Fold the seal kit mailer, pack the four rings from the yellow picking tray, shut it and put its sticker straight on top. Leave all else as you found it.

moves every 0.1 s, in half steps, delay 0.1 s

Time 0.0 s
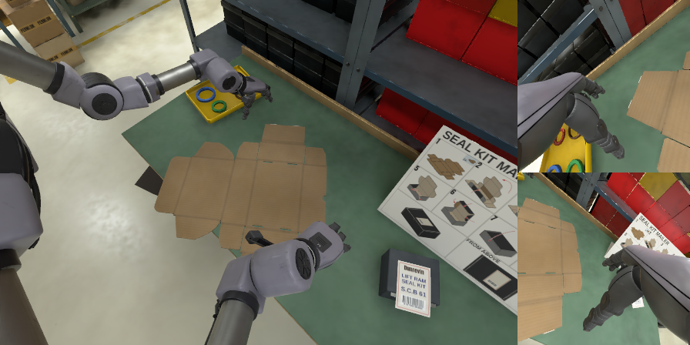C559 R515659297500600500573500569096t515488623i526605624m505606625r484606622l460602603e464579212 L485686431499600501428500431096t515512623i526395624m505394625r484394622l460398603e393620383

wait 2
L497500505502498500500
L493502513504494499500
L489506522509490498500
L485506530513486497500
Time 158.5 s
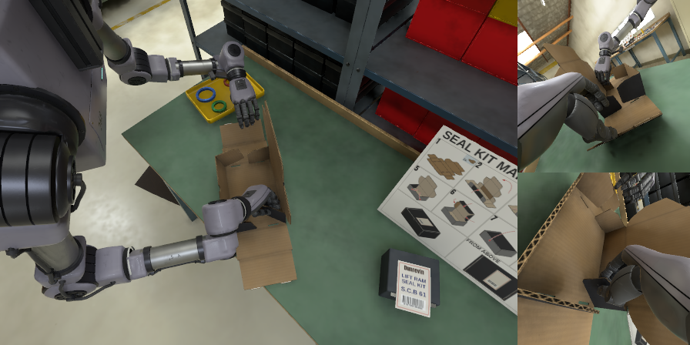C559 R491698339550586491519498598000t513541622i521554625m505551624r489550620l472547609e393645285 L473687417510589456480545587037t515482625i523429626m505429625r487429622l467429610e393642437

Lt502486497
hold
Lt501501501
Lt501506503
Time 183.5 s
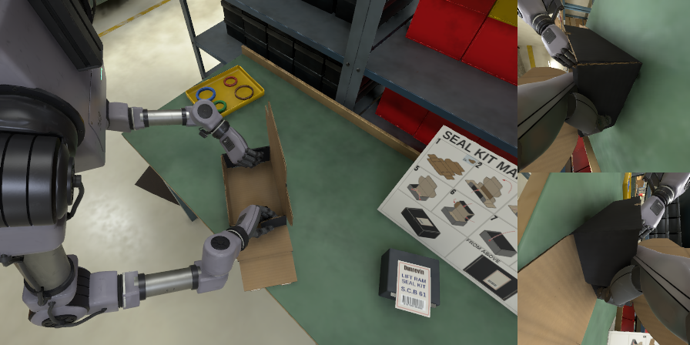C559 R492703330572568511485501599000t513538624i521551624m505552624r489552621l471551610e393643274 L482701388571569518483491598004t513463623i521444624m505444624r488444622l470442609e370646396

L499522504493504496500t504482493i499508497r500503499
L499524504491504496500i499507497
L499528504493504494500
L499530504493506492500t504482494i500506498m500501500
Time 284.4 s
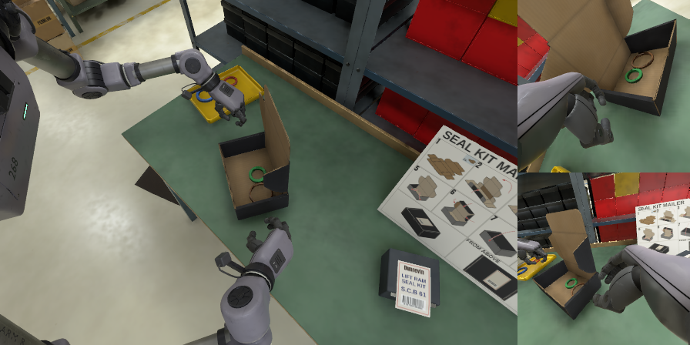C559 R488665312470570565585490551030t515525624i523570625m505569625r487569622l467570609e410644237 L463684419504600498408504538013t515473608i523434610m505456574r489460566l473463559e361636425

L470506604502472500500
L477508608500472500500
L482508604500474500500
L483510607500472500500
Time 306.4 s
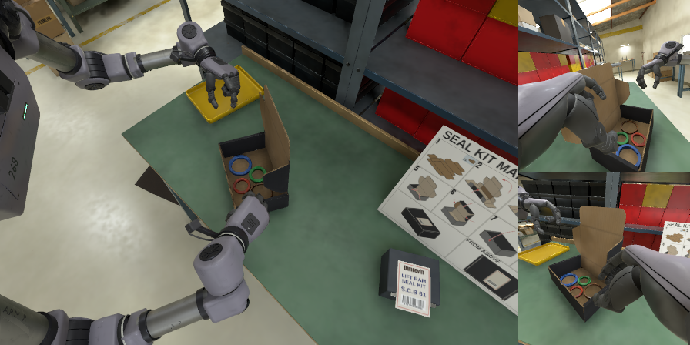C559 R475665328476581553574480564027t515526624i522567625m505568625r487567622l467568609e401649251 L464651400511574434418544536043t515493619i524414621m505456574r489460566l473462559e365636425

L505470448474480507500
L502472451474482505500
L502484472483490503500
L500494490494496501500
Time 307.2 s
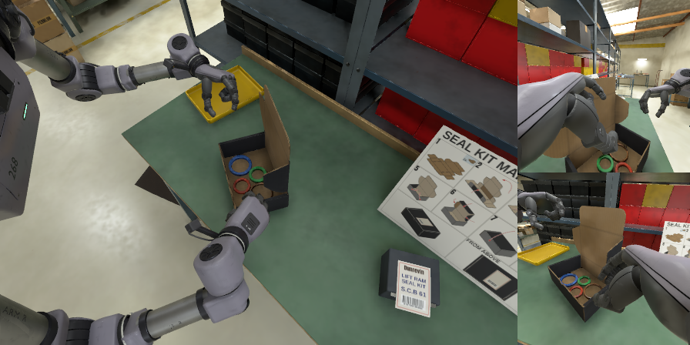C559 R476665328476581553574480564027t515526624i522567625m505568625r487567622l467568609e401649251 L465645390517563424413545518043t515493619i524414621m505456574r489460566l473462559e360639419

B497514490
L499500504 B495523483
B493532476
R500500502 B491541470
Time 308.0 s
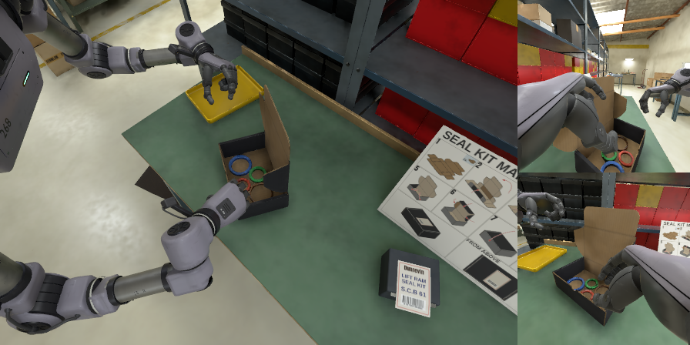C559 R463665339484581556583480552027t515526624i522567625m505568625r487567622l467568609e381649272 L463645402505563422416545531043t515493619i524414621m505456574r489460566l473462559e363639444

B487565451
B487567451
B487567451
B487564452
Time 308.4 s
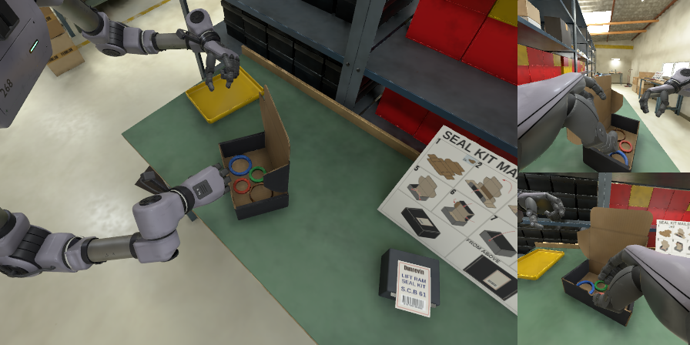C559 R452665355494581558591480537027t515526624i522567625m505568625r487567622l467568609e357649305 L461645417492563423422545544043t515493619i524414621m505456574r489460566l473462559e371639478

B488561453
B489556458
B489551462
B490544467
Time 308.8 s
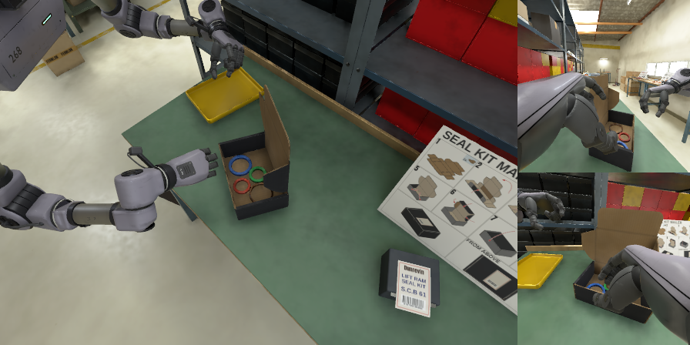C559 R445665368502581558595480525027t515526624i522567625m505568625r487567622l467568609e344649331 L463645428482563424429545554043t515493619i524414621m505456574r489460566l473462559e381639500

B492536473
B494526480
B496518486
B498509494
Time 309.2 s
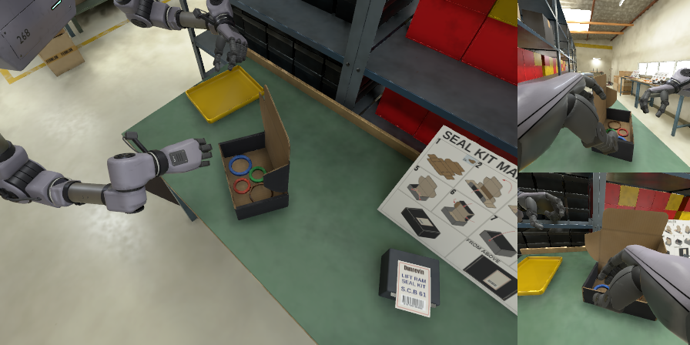C559 R442665374506581558596480519027t515526624i522567625m505568625r487567622l467568609e339649345 L464645434477563426433545559043t515493619i524414621m505456574r489460566l473462559e387639511

hold
hold
hold
hold
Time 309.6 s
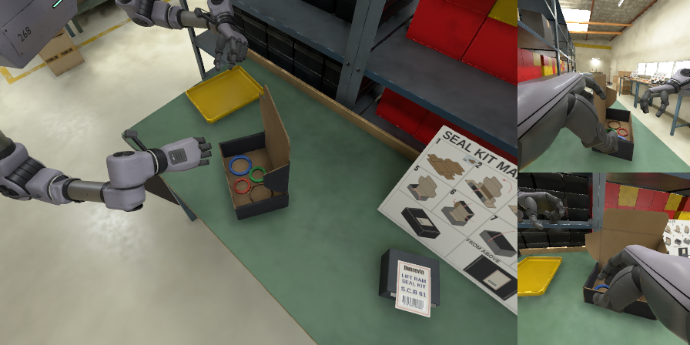C559 R442665374506581558596480519027t515526624i522567625m505568625r487567622l467568609e339649345 L464645434477563426433545559043t515493619i524414621m505456574r489460566l473462559e387639511

R529520506497496497500 L512498474492492509500
R561540513491494494500 L524498446484484515500
R574546516489492494500 L531498433480482518500
R566544516491492494500 L530498435480480518500
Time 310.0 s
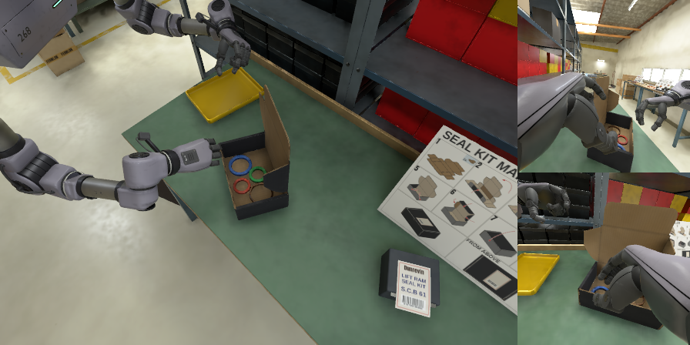C559 R452672377506584554595478524027t515526624i522567625m505568625r487567622l467568609e349650351 L468645424479553418424544548043t515493619i524414621m505456574r489460566l473462559e387644500

R539528510495496497500 L528498436480480518500
R514510503 L525498440482482517500
R500502498498500500500 L514500462490488510500
L504498489
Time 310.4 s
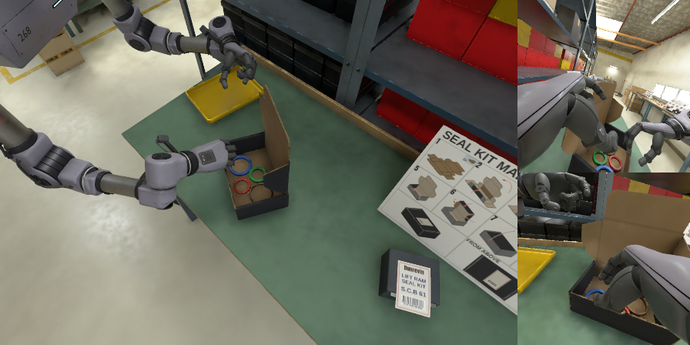C559 R457676377506585552594478526027t515526624i522567625m505568625r487567622l467568609e354650354 L473644412484540410414539533043t515493619i524414621m505456574r489460566l473462559e387648486

hold
hold
hold
hold
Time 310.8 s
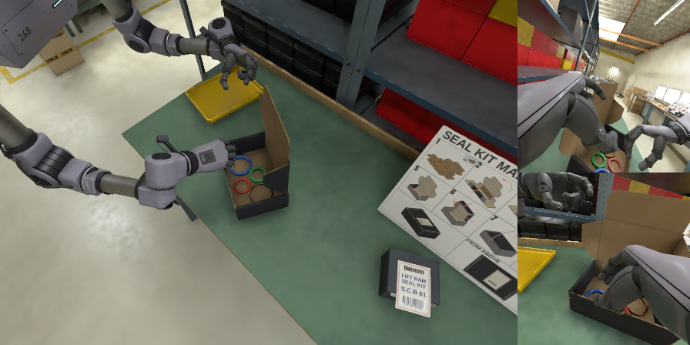C559 R457676378506585552594477526027t515526624i522567625m505568625r487567622l467568609e354650353 L473644412484540410414539533043t515493619i524414621m505456574r489460566l473462559e386648486

L500502500
R500498498
hold
R500500498
hold
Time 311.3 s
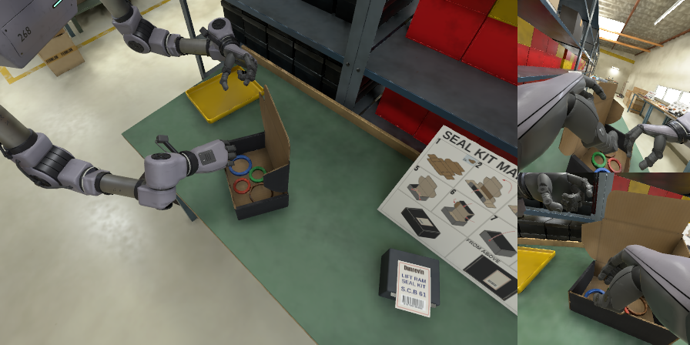C559 R457676377506585552594477526027t515526624i522567625m505568625r487567622l467568609e354650353 L473644412484541410414539533043t515493619i524414621m505456574r489460566l473462559e386648486

hold
R500532502 L537500508
R501562504 L577502514
R503564505 L594500520
R502554502 L590504519
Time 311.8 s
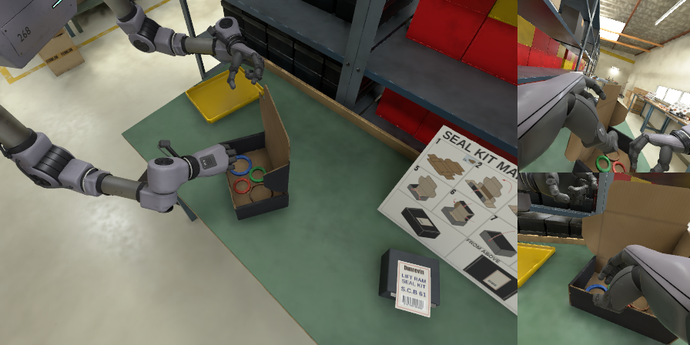C559 R457684378506585552594477527027t515526624i522567625m505568625r487567622l467568609e354650355 L484644414484540410414539533043t515493619i524414621m505456574r489460566l473462559e399646485

R500544500 L583516516
R500534500 L574532510
R500518498 L547558498
L521580490
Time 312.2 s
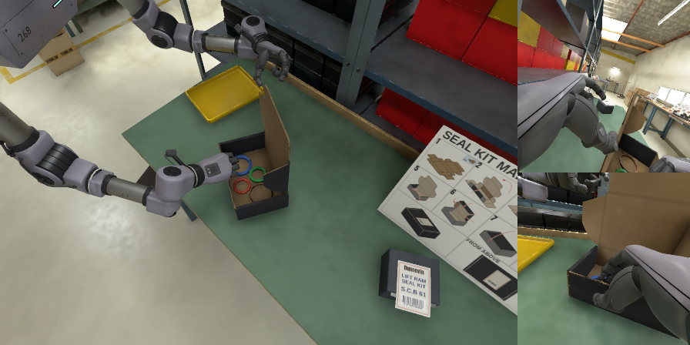C559 R458693378506585552594477526027t515526624i522567625m505568625r487567622l467568609e355650356 L501649417484540410414539533043t515493619i524414621m505456574r489460566l473462559e412641480

L503584486
L499576485
L499564485
L497546487
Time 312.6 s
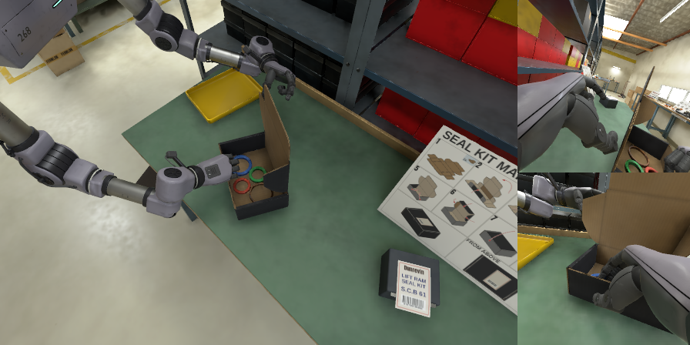C559 R457693378506585552594477526027t515526624i522567625m505568625r487567622l467568609e355650356 L502665415484540410414539533043t515493619i524414621m505456574r489460566l473462559e414641475

L497526493
L498508498
hold
Ri500499500m500498500r500498500l500499500
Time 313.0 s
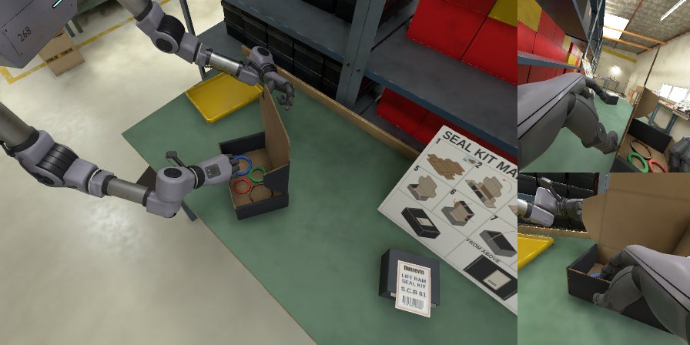C559 R457693378506585552594477526027t515526624i522567625m505568625r487567622l467568609e355650356 L502671413484540410414539533043t515493619i524414621m505456574r489460566l473462559e416640473

Rt500504500i500495500m500495500r500494500l501495500
Rm500495500
Ri500495500m500495500r501494500l501495500
Rt500503500i500495500m500495500r501494500l501495500
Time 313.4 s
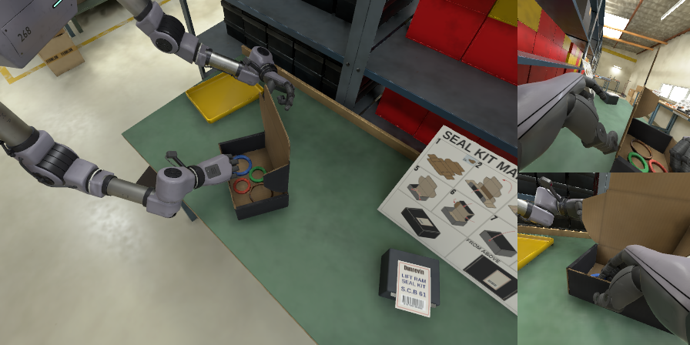C559 R457693378506585552594477526019t515529624i522563625m505563625r488562622l468564609e355650356 L502671413484540410414539533043t515493619i524414621m505456574r489460566l473462559e416640473

Rt500503500i500495500m500495500r501494500l501495500
Ri500495500m500495500r501494500l501495500
Rt500503501i500495500m500495500r501494500l501495500
Rt500503501i500495500m500495500r500495500l501495500
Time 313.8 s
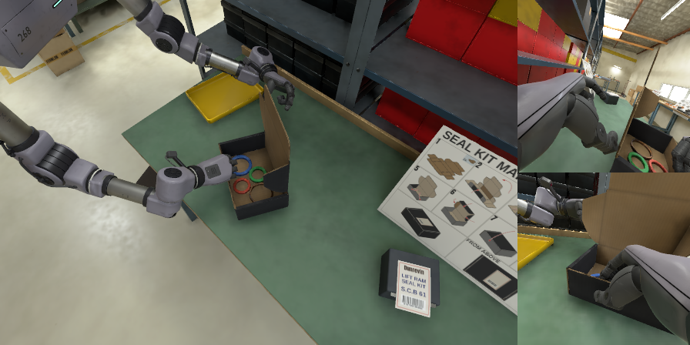C559 R457693378506585552594477526011t515532624i521558625m505558626r488556622l469559609e355650356 L502671413484541410414539533043t515493619i524414621m505456574r489460566l473462559e416640473

Rt500504500i499494500m500494500l501495500
Rt500506500i500496500
Rt500507499i500500499
Ri500501499
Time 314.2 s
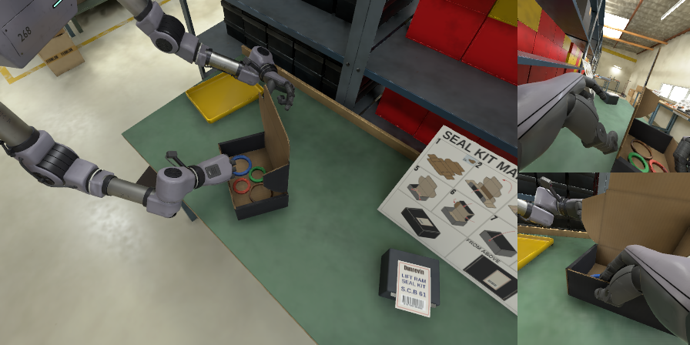C559 R458693378506585552594477526001t515536625i521553626m505552626r489551622l471553609e355650356 L502671413484541410414539533043t515493619i524414621m505456574r489460566l473462559e416640473

R500506502t501512496i499491497m500495498r500497500l501496500
R500512502t503524489i499483494m500492495r500496499
R500514500t504533482i498478490m500489493
R498516500t504532483m500489494r501493497
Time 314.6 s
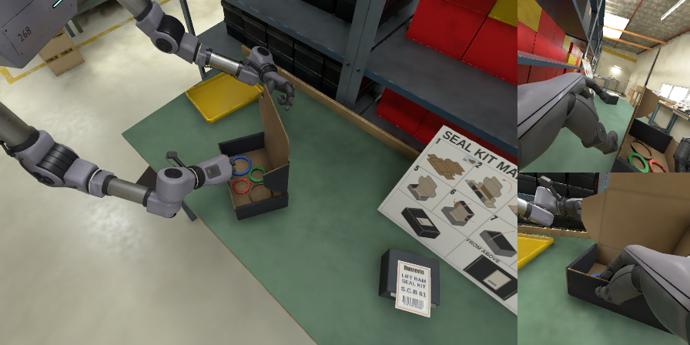C559 R458694378506585552594477526000t516539624i521552626m505551625r489550622l471550610e355650356 L502671413484541410414539533043t515493619i524414621m505456574r489460566l473462559e416640473

R498516502l500497499
hold
Rt503531484l500497499
hold
L496500501
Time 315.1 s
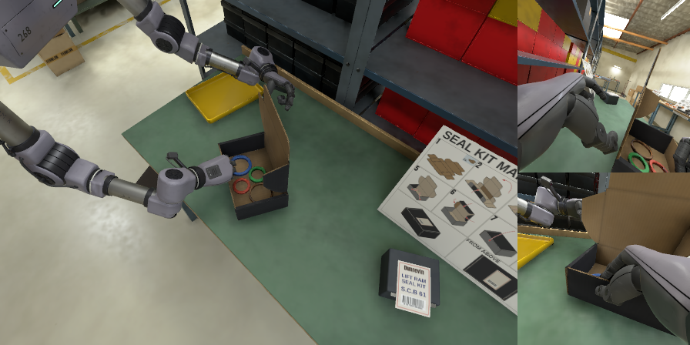C559 R458694378506585552593477527000t516540624i521552625m505550625r489549622l472549609e356650356 L502671413484540410414539533043t515493619i524414621m505456574r489460566l473462559e416640473

L474500497
L451502491
L440502483
L446500474
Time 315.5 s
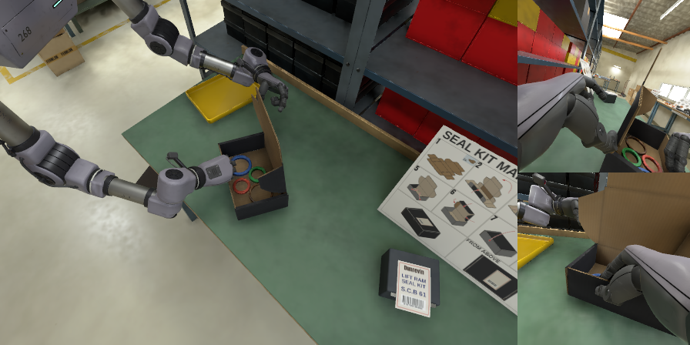C559 R458694378506585552593477527000t516540624i521552625m505550625r489549622l472549609e356650356 L495671411484541410414539533041t515491619i524414621m505456574r489460566l473462559e409643474

L453496463t501502500
L461490455t502503500
L468480448t503503500
L476476452
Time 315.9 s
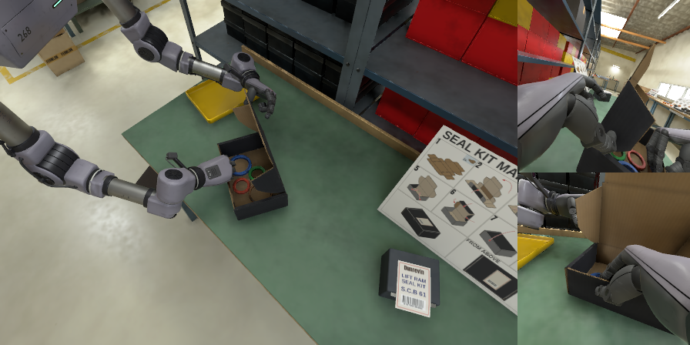C559 R458694378506585552593477527000t516539624i521551625m505550625r489549622l472549609e356650356 L485669402484541410414539533043t514493619i524414621m505456574r489460566l473462559e397648470

L486482468t503502501
hold
R498516502 Lt502500500i500501500
Lt501499500
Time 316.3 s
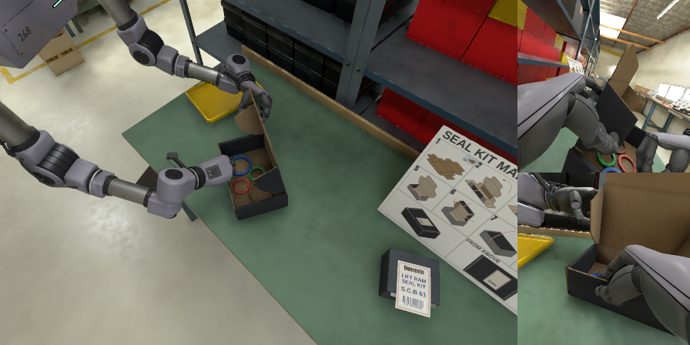C559 R458694378506585552593477527000t516539624i521551625m505550625r489549622l472549609e356650356 L483667398484541410414539533045t516495620i524414621m505456574r489460566l473462559e396648468

L500496498t501498500
L498478491498500498500t500498500
L493464486497500493500t500497499i500502499
L479484483499504484500
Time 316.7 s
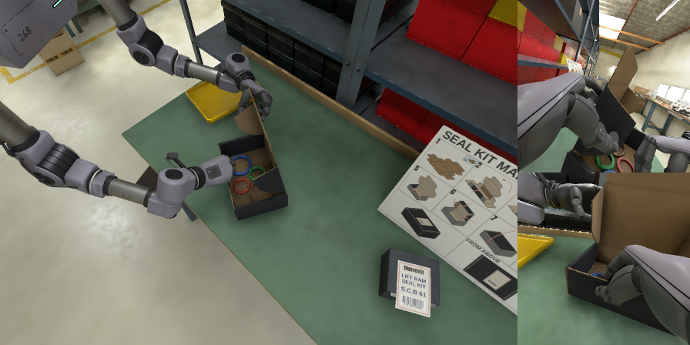C559 R458694378506585552593477527000t516539624i521551625m505550625r489549622l472548609e356650355 L483663397485540410415541533044t516494619i524415620m505456574r489460566l473462559e395648468

L469512483501508476500t500499501i500499502
L464530486503512476500
L463538490506516481500t500500502m500500502
L469540493513520488500
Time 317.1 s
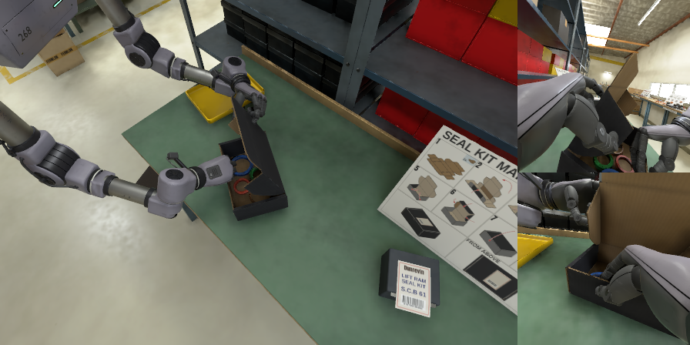C559 R458694378507585552593476527000t516539624i521552625m505550625r489548622l472548609e356650355 L476667395485545412426554540044t515494620i524413622m505456573r489460566l473462559e392649466

L472536496520522494500m500501503
L482524498515516497500
L492512500m500500503
L496506499502502500500t500501500
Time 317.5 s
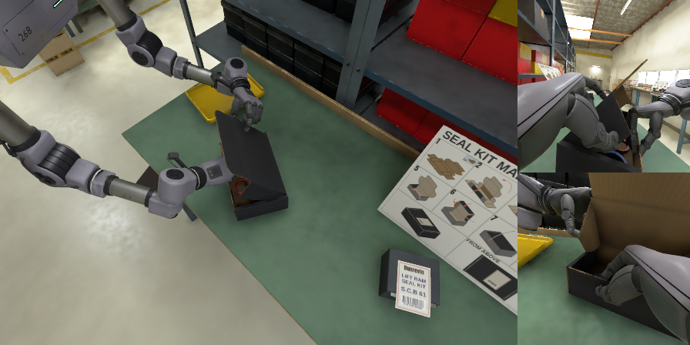C559 R459694378507585552593476527000t516540624i521552625m505550625r489548622l472548609e356650356 L473672395478553418433552553043t515493621i524412622m505457574r489460566l473462559e394648467

hold
R491514502t502524489i499485493m500493496r500496498l500499500
R491510502t501509497i500495498m500498499r500499499 Li500502500
R493504503498502500500t500499500i500501500m500501500r500501500l500501500 L496506499502502500500t500502502i500501502m500499501
R505494505497504493500l500502500 L496512499511512504500i500500503
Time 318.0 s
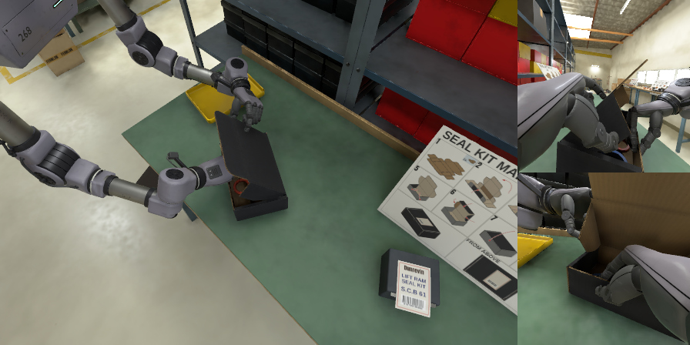C559 R458694378507585551594476526000t516539624i521553626m505551625r489549622l472548609e355650356 L473672395477554419433552553045t515494622i524412623m505457575r489460566l473462559e395648467

R519486508496504483500t500499500r500501500 L497520503520520504500t500499500i500502500m500499500
R521482509494504472500i500501500m500501500r500501500 L499516504521514496500t500495493i500502500m500500499
R509484504495504468500t501500499i500503500m500503500r500503500l499503500 L498512502518502483500t500495493i500502500
R496490501497502467500t500498499i501508500m500509500r499508500l498508500 L492510498516494475500t500497495i500503500
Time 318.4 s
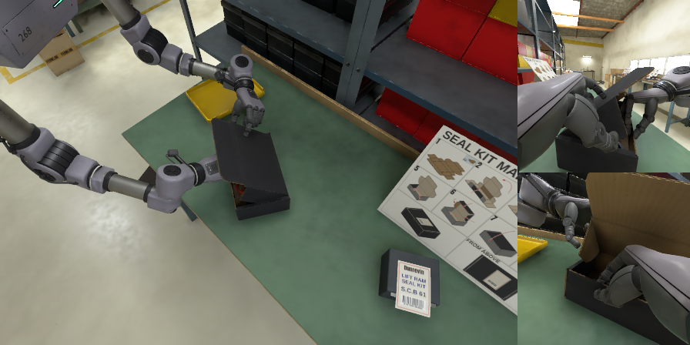C559 R462691379523585548589461525005t516533625i521554626m505552625r489551622l471551609e353651360 L472676396473565429440546565043t515491618i524410624m505456575r489460566l473462559e398647468

R491492502497500467500t500494499i501510500m500512500r499514500l497513501 L493508496514490472500t500497504i499510500m500500498r500500499
R491494502495500464500t499488499i501512500m500513500r499516500l497514500 L497506497513488470500m500500497r500500498l500500499
R489498502497500465500t499487500i501512500m500513500r499510499l497515500 L496506499513488468500t500496502i499510497r500500497l500500498
R487500501499498467500t499488500i501512500m500512500r499513500 L494508499513488468500m500500498
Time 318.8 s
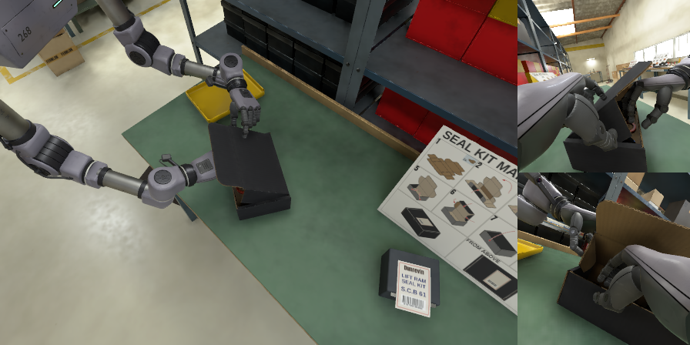C559 R461689379545577546576440526029t515523624i522567625m505567625r487566622l468566610e347651365 L472677395495576435445552565037t515488621i524416623m505456572r489460564l473462558e390649468

R489498502499496465500t500492501i501510500m500510500r499511500l498510500 L494508499513486468500i500505497
R489498502497496465500t500496500l498507500 L495508497513486468500i500503499m500500499
R489500502499496467500t500499500 L495508497513488470500t500500499
R494500501498498479500t500501500r500501500 L495510497513488470500
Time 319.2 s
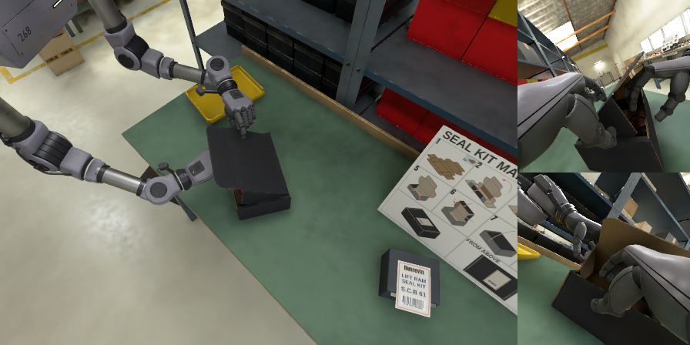C559 R459688379560565547559425529046t515516624i523577625m505576625r487577622l466576610e346651367 L473678395516580442451558565033t515486619i524419620m505456571r489460563l473462557e382650467

R493500496t500500501i500501500m500501500r500501500l500502500 L497510497511488470500
R458496485500500500500t500496500i500504500m500505500r500504500l499505500 L498506498506492481500
R420494473t500493500i501507500m500508500r499507500l498507500 L497506497503498495500
R403492465 L492516498507510504500
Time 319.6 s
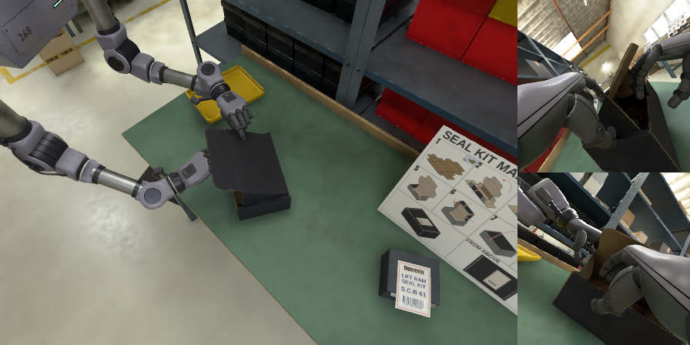C559 R450687376564562547555421529052t515513624i524580625m505581625r486581622l465582610e338651366 L473679395534579448457562566033t515486618i524419620m505456571r489460563l473462557e375651463

R403492465 L488526497513520507500
R405492467m500501500 L492528498515522507500
R413492469500498502500t500499500r500501500 L492526500515524507500
R458486477492496510500t500496500i500504500m500504500r500504500l499504500 L494530501517524508500
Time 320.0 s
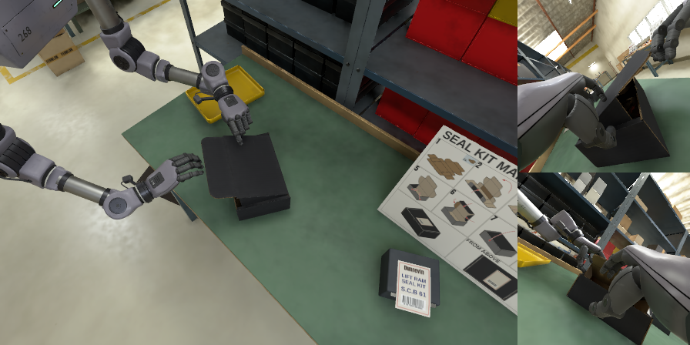C559 R429685369563562547555422530060t515510624i524584625m505585625r486584622l464584610e319647360 L470684395522585452466553578029t515482617i524419621m505456571r489460563l473462557e381651466

R509480486484494519500t500492500i501507500m500507500r499507500 L496534499517524508500
R535478491479494522500t500490500i501510500m500510500r499510500l499506498 L498538500515524505500
R535478489479492522500t500489500i501511500m500511500r499511500l498509497 L498542498513520505500t499507500i500506495r500499499l500499499
R533478489479492522500t500489500i501511500m500511500r499511500l498511496 L495538495509514504500t497502497i499513490m500500499
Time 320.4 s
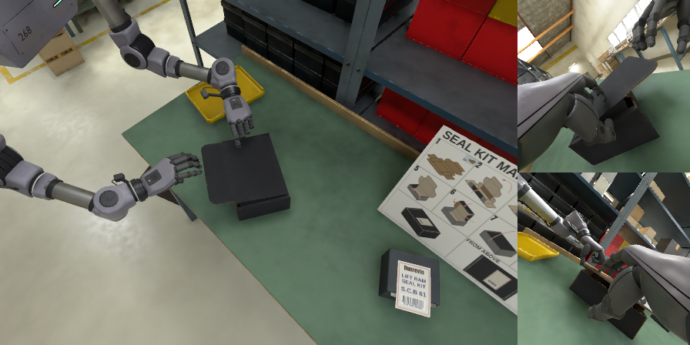C559 R433682367552575540563434541076t515501624i525592626m505593625r485593622l463589609e319646354 L470687396512590459476543587021t518473613i524419621m505456571r489460563l473462557e388650466

R533478489479494522500t500490499i501509499m500510500r499509500l498510496 L495530493t497502496i499514488m500500498r500499498l500499498
R533478489477494524500i501506499r499506500
R533478491478492524500 Lt498513509i501494504m500500497r500500497l500500498
R535478491478492524500i500501500 Lt498515511i501490507m500500497r500499497l500500498
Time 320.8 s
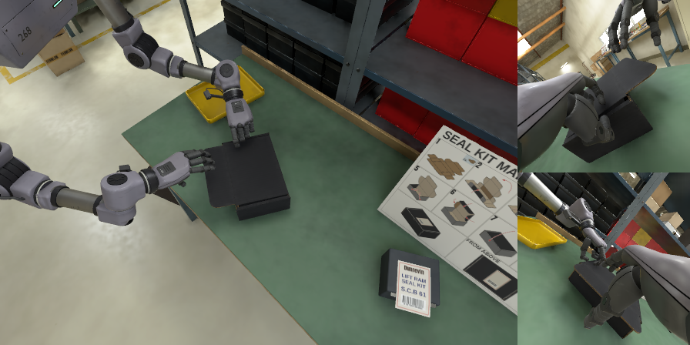C559 R441677364533590527571457555096t515490624i526604625m505604625r484604622l461601604e331648343 L470690396509592461479540589013t517472606i523431610m505456569r488459561l473461555e391649466

R537482491481494522500 Lt499515509r500500498
R547490498484496519500 Lt500500497i500501496m500500506r500501506l500501505
R558500504487496514500 Lt500499495i500500494m500500506r500502507
R571514511 Lt500502497i501497497m500500506r500501506
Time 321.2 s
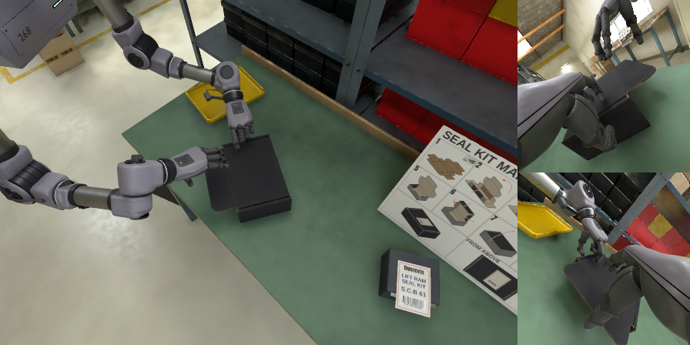C559 R451676363519597516574475563096t515490623i526604625m505604625r484604622l461601604e348649344 L470692395509592461479540589026t516482611i523426610m505457571r489460564l473462558e391649465

R576522516 Lt500508504i501492504m500500503
R550516515500500500500 Li501493506
L500500500t500504503i501493506
Lt500501501i501495505
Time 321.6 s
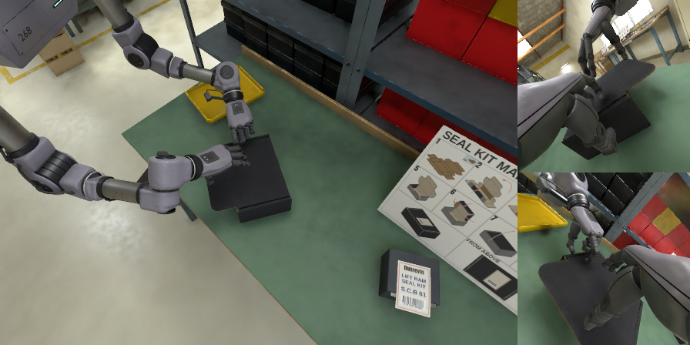C559 R461679365518597516574476563096t515490623i526604625m505604625r484604622l461601604e359649348 L470691395509591460479540589038t516490615i524417615m505457574r489460566l473462559e391649465

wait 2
L500500500i500501501
Li500502500
R502500500 L500502498i500503500
Li500504499
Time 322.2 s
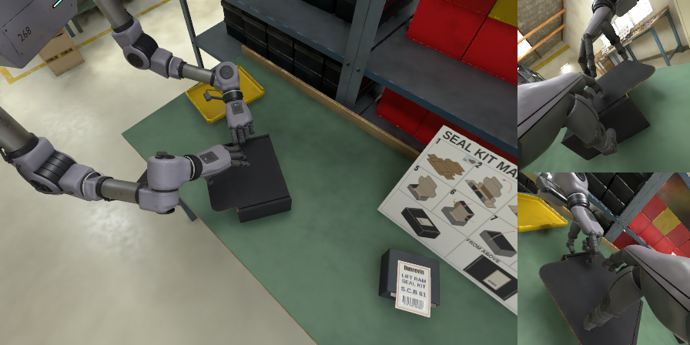C559 R461679365518597516574476563096t515490623i526604625m505604625r484604622l461601604e358649348 L470691395509591460479541589040t516490615i524413618m505457574r489460566l473462559e391649466

L502502500500500498500
Li500504499
Li500504499
Li500505499
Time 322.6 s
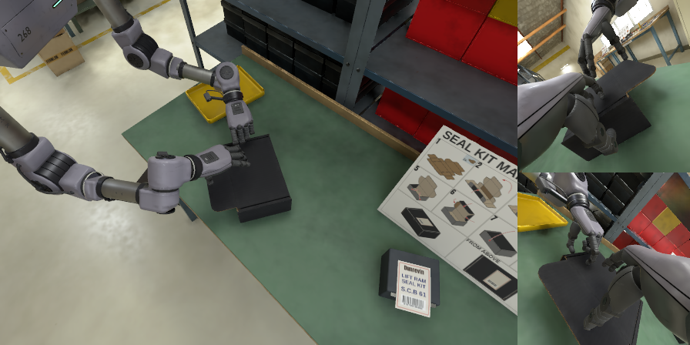C559 R461678365518597516574476563096t515490623i526604625m505604625r484604622l461601604e359649348 L470691395510591460480541589039t516490615i524416617m505457574r489460566l473462559e391649465

hold
hold
R498502502
Li500504500
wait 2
R507506495 Lt500503504i500501504
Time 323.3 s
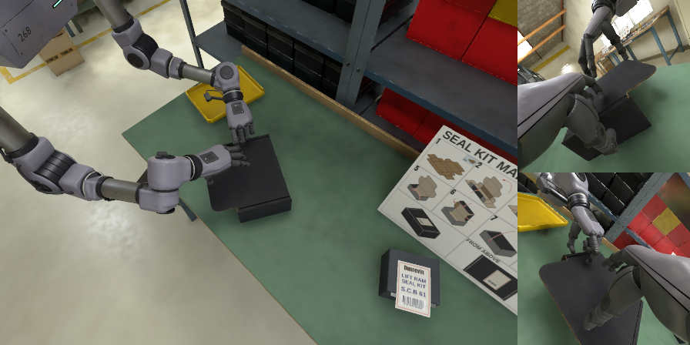C559 R461679365518597516574476563096t515490623i526604625m505604625r484604622l461601604e358649348 L470691395510591460480541589038t516490615i524417616m505457574r489460566l473462559e391649465

R510514490502502498500 Lt500504505i500500506
R508520491503502497500 Li500499507
R503526497503500497500 L502504498t500500501i500499504
R500518500503500497500 L524488491507498506500t499503504i500496506
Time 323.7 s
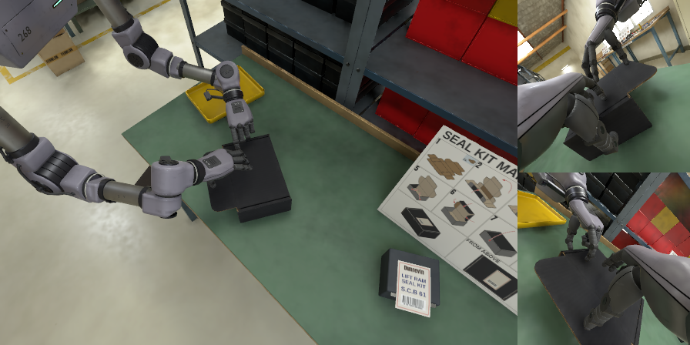C559 R463683364520596518574473562096t515489623i526604625m505604625r484604622l461601604e359649348 L470690396510591460480542589043t515493620i524415623m505457574r489460566l473462559e391649466

L551470482514496509500t500505504i501492504
L570466470522496513500t500510504i501490502
L576476461527496516500
L575482457529496518500
